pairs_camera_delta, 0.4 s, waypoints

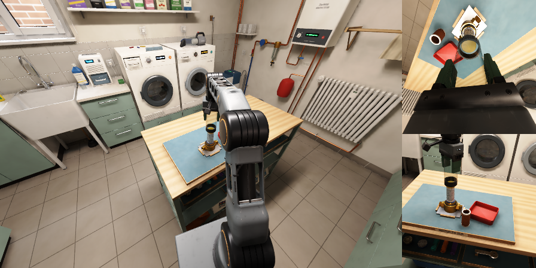R 56 -88 706, 0 75 66, -99 -7 7, 57. Camera 656, 0 -76 -66

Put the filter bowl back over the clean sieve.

position x=+0 y=+45 z=+39 grip=-9
